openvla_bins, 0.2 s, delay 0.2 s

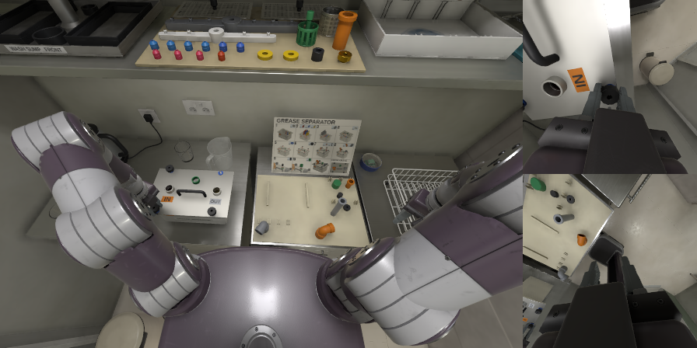R 404 141 561, 0 55 83, 69 60 -40, 42. L -408 132 776, 0 56 83, -40 76 -51, 31. Base. Camera 902, 0 -56 -83

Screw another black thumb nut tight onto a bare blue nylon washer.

128 128 128 128 128 128 114 128 128 128 128 129 130 2 128 128 128
